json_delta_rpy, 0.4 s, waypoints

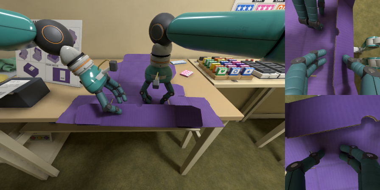R 502 -52 777, 2 0 -100, 16 99 1, 34, tips 0 -27 143, 12 26 145, -12 23 145. L 455 78 800, 1 -51 -86, -100 0 -2, 38, tips 0 32 145, 12 -23 147, -12 -23 147. Base. Head 0 38. Camera 189 0 1044, 79 0 -61, 0 -100 0

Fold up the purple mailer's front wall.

{"right": {"position": {"x": -2.1, "y": -1.0, "z": -17.0}, "rotation": {"roll": 0.0, "pitch": 0.8, "yaw": 0.2}, "grip": 0.15, "thumb": {"thumb_x": 0.0, "thumb_y": 3.4, "thumb_z": 1.4}, "index": {"index_x": 0.0, "index_y": -2.9, "index_z": 1.3}, "middle": {"middle_x": 0.0, "middle_y": 0.1, "middle_z": 1.3}}, "left": {"position": {"x": 7.5, "y": 9.4, "z": -3.7}, "rotation": {"roll": 1.0, "pitch": -3.9, "yaw": -0.1}, "grip": 0.16, "thumb": {"thumb_x": 0.0, "thumb_y": -2.2, "thumb_z": 0.6}, "index": {"index_x": 0.0, "index_y": 5.0, "index_z": 0.0}, "middle": {"middle_x": 0.0, "middle_y": 5.0, "middle_z": 0.0}}, "base": {"forward": 0.1, "left": 0.0, "turn_left": 0.0}}
